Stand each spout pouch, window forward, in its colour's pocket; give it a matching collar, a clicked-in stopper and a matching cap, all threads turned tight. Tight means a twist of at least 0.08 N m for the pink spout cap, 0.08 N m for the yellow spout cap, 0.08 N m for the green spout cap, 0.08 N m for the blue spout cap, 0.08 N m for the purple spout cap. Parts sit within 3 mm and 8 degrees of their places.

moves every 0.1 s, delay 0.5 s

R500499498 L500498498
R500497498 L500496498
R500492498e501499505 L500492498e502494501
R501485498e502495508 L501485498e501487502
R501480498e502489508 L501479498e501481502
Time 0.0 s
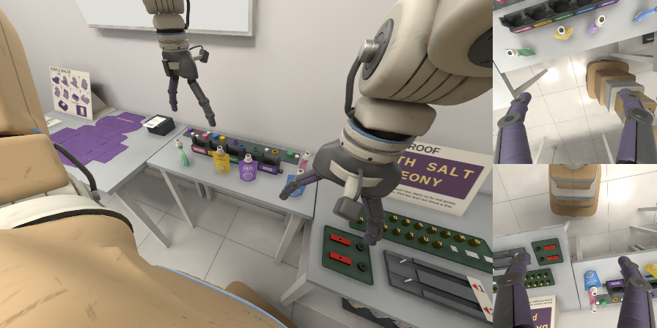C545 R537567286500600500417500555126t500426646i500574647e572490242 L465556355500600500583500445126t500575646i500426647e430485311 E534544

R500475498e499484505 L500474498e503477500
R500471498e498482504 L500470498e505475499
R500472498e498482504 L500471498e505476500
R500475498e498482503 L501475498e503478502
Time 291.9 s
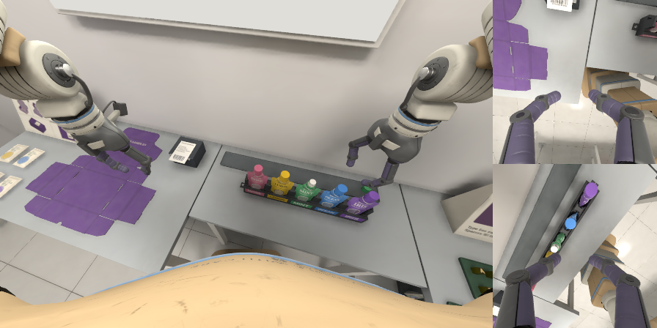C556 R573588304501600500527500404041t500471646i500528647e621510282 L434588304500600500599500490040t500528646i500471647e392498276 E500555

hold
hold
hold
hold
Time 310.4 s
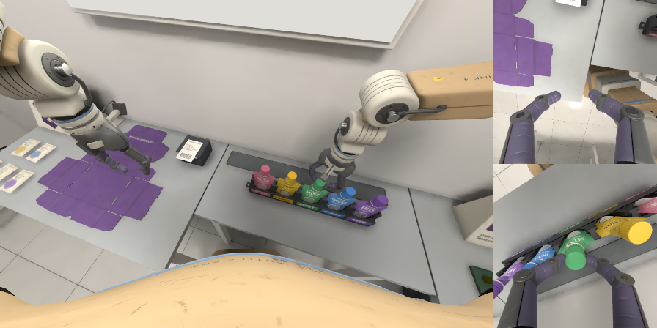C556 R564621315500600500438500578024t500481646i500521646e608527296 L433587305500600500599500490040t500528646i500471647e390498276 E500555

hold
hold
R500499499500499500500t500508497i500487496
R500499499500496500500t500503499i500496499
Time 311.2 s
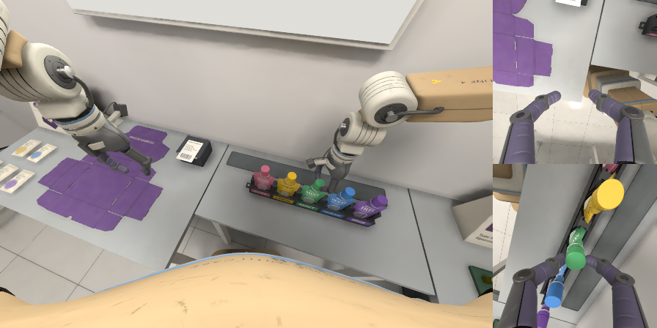C556 R564622314500600499491501600024t500481646i500521646e609530296 L433588305500600500599500490040t500528646i500471647e390499276 E500555

R501499499500446500500i500504500e498492500
R501498498500445500500t500497500
R500498498500444500500
R500498499500444500500
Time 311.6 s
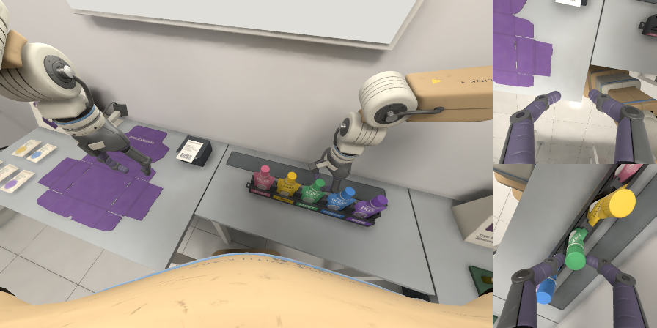C556 R564622315500600500465500594029t500478646i500523647e608529296 L433588305500600500599500490040t500528646i500471647e390499276 E500555

R500499499500444500500e496494501
R500499499500444500500
R500499499500444500500
R501499499500444500500
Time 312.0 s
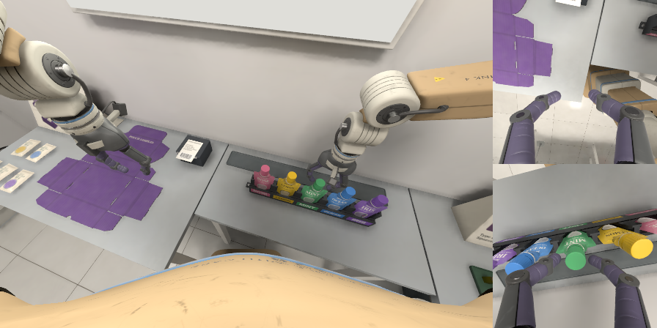C556 R564621314500600500410500544040t500471646i500528647e608526296 L433587304500600500599500490040t500528646i500471647e390498276 E500555

R500499499500445500500e495493501
R500499498500444500500
R500498499501443500500
R501499499501444500500
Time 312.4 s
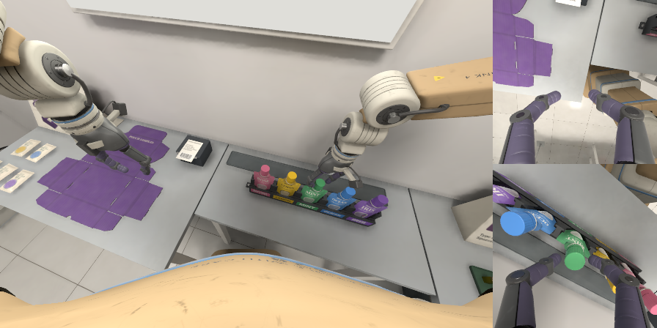C556 R564621314500600500406500467039t500472646i500528647e607524296 L433587305500600500599500490040t500528646i500471647e390498276 E500555

R501499499500444500500e497492500
R500499498500445500500e499496500
R500498499500444500500
R500499499500445500500
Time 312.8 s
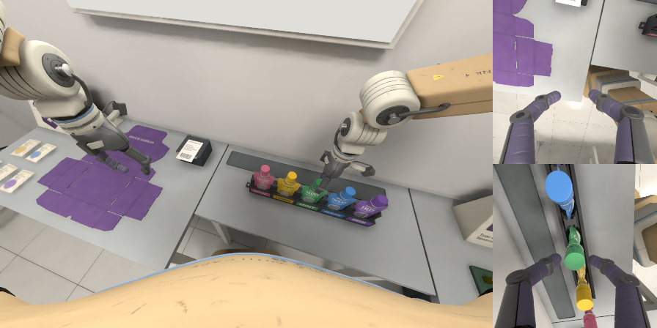C556 R564621314500600500457500410039t500472646i500528647e606522296 L433587305500600500599500490040t500528646i500471647e390498276 E500555

R500499499500451500500
R500499499500459500500e503502500
R500498499500476501500
hold
